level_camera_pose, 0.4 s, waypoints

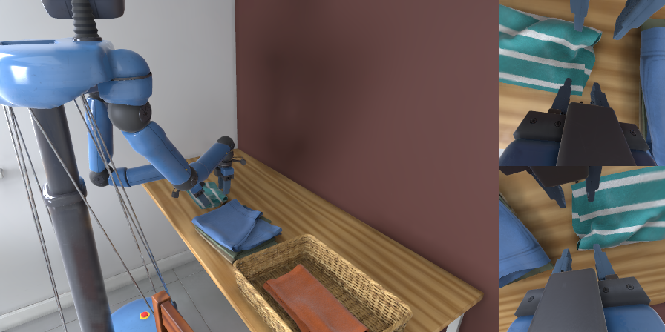R -119 724 1419, -6 100 5, -48 -7 87, 44. L -209 762 1380, 38 88 29, 49 7 -87, 39. Base. Camera 805, 0 39 92, 100 0 0
R470681605494600505452493587044 L448691595538588529549507413039 B500500500

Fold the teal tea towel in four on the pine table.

R466685604482598498452493587044 L447695596538588529549507413039
